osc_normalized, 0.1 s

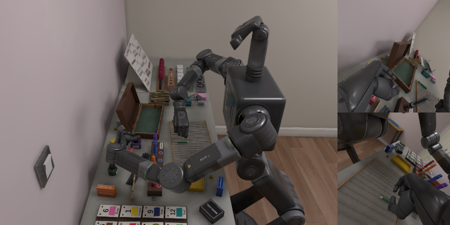R 239 -168 55, -7 5 -100, -9 99 6, 4, tips 17 33 106, 18 60 108, 6 43 74, -10 40 66, -21 39 59. L 482 -95 109, -67 -65 -37, -72 69 8, 11, tips 15 -29 124, 15 -65 126, 6 -43 74, -10 -41 66, -22 -39 59. Base. Camera 310 999 980, 1 -83 -56, -100 -2 2

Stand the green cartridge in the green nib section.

[-0.004, -0.006, -0.026, 0.001, 0.000, -0.019, 0.94, 0.000, 0.000, 0.000, 0.000, 0.000, 0.000, 0.000, -0.001, 0.006, 0.000, 0.000, 0.000, 0.000, 0.000, 0.000, 0.000, 0.000, 0.000, 0.000, 0.000, 0.000, 0.77, 0.000, 0.000, 0.000, 0.000, 0.000, 0.000, 0.000, 0.000, 0.000, 0.000, 0.000, 0.000, 0.000, 0.000, 0.000, 0.000, 0.000, 0.000]
